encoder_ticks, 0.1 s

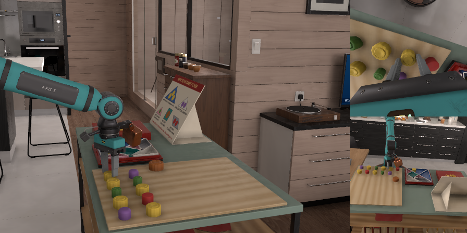R joints -17 -3 114 0 69 -24, 580 163 41, 0 0 -100, -66 75 0, 40. Camera 666 -1063 512, 10 97 -23, 99 -10 1
1849,2013,3341,2047,2838,1777,40

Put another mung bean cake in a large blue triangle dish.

1849,2013,3342,2047,2837,1777,36
